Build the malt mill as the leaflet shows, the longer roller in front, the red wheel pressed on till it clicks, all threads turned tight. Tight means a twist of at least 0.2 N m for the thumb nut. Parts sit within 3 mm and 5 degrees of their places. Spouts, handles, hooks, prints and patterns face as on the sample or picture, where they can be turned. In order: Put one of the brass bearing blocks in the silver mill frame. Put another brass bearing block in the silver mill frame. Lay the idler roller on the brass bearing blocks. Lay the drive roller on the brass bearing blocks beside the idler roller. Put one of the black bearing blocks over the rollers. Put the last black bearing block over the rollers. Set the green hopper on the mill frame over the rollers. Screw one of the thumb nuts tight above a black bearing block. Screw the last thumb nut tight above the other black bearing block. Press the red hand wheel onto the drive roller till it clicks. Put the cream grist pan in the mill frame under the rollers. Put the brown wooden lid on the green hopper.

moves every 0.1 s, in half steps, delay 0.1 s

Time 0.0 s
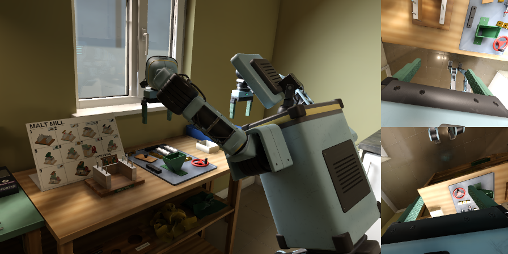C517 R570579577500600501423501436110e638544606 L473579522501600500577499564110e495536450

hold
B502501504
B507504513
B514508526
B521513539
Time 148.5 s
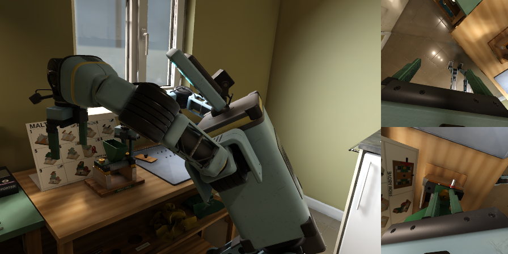C517 R438627548500600500596500472023e497564597 L422579430500600501524499597110e483536384

R498498500
R498498500500502500510
hold
hold
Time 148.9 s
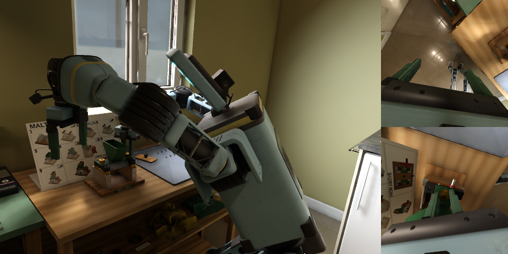C517 R438626548500600500596500471031e497563596 L422579430501600501524499597110e483536384

hold
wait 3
R500480502500498500500e506486500
R502460508498492502540e512480506
R506464528496480502540e522490524
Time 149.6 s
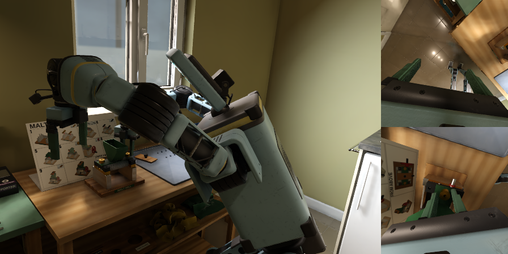C517 R437625548500600500596500471033e497562596 L422579430501600501524499597110e483536384

R509482554494470502540e530502540
R517494574492466500540
R525500586492464500538
R537502590492464500500
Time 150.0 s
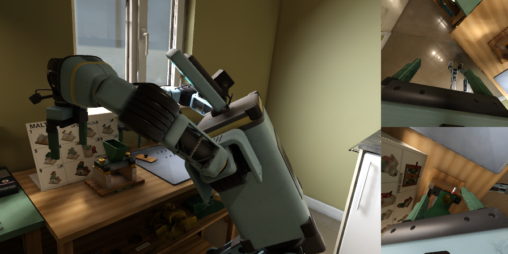C517 R440619559499600495600500490086e504562604 L422579430500600501524499597110e483536384

R547502590492464500500
R557506587492464498500
R565510585492464498500
R573510579492464498500
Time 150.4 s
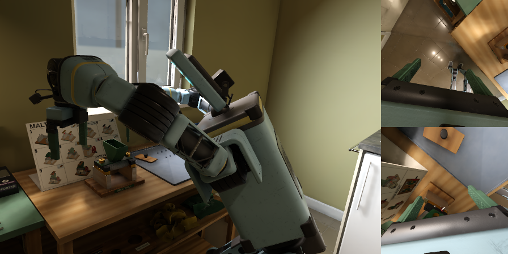C517 R450620579502599489598500518110e518567618 L422579430501600501524499597110e483536384

R581510571494464498500e582516543
R587512561494464496500
R593512553492464496500
R598514545492466494500
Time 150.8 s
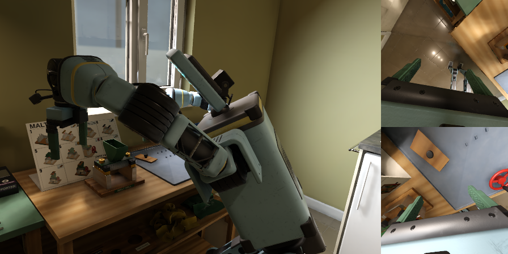C517 R468623594507599485590500545110e536572628 L422579430501600501524499597110e483536384

R602518535494466494500
R604520525494464494500
R606520517494464494500
R606522507496466494500
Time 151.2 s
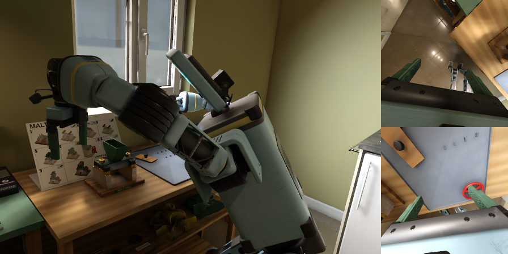C517 R490627603515597483574500567110e555578633 L422579430501600501524499597110e483536384

R606526499496464494500
R602530489494464492500
R594534483496464492500
R580542481496466492500
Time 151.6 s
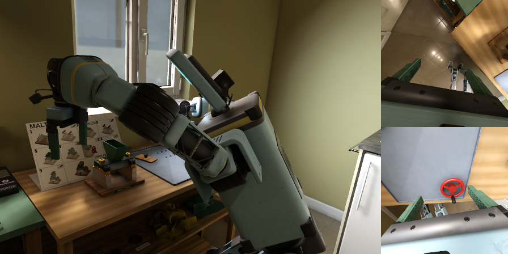C517 R513633603524596485553500585110e574585633 L422579430501600501524499597110e483536384

R562548483496468492500
R536548488498478494500
R514544496500490496500
R502526500
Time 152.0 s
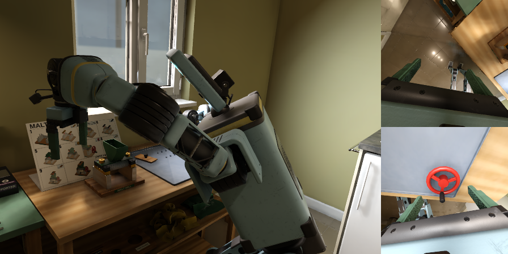C517 R527643599532594489533500595110e582587632 L422579430501600501524499597110e483536384

hold
hold
R500500500
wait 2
R500518498
